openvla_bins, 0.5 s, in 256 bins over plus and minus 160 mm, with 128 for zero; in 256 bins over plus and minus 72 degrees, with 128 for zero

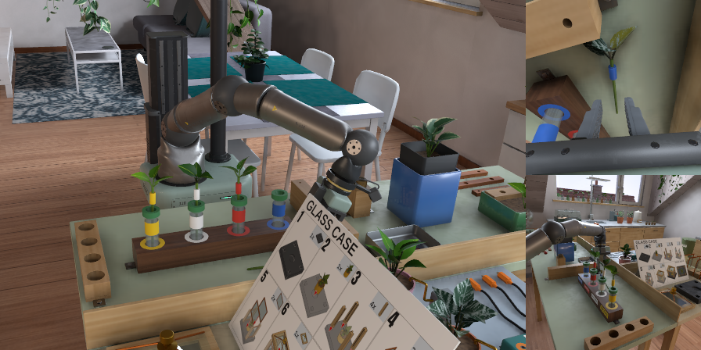R 102 131 1264, -46 84 28, 19 40 -90, 30. Camera 711, 4 -91 -41

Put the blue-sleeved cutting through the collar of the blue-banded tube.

130 137 130 128 129 128 70
